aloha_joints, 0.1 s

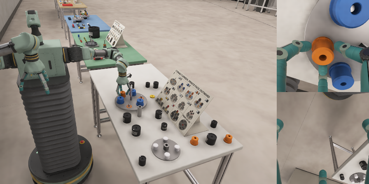R joints 110 15 -75 104 -113 130 138, 383 -10 321, 0 0 -100, 0 100 0, 142, tips 0 -82 147, 71 41 147, -71 41 147. L joints 113 124 -113 130 -143 117 28, 157 531 50, 0 2 -100, 52 85 2, 46, tips 0 31 146, 27 -16 147, -27 -15 146. Torso joints 379. Base. Camera 1421 105 866, -78 35 -52, 38 93 5
[1.969, 2.173, -1.980, 2.277, -2.494, 2.035, 0.481, 0.33, 0.000, 0.031, 0.146, 0.027, -0.016, 0.147, -0.027, -0.015, 0.146, 1.916, 0.258, -1.314, 1.823, -1.968, 2.265, 2.413, 1.00, 0.000, -0.082, 0.147, 0.071, 0.041, 0.147, -0.071, 0.041, 0.147, 0.379, 0.000, 0.000, 0.000]

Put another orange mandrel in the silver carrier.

[1.934, 2.151, -1.834, 2.293, -2.456, 2.147, 0.429, 0.36, 0.000, 0.034, 0.146, 0.029, -0.017, 0.147, -0.030, -0.017, 0.146, 1.916, 0.259, -1.314, 1.823, -1.967, 2.265, 2.413, 1.00, 0.000, -0.082, 0.147, 0.071, 0.041, 0.147, -0.071, 0.041, 0.147, 0.379, 0.000, 0.000, 0.000]
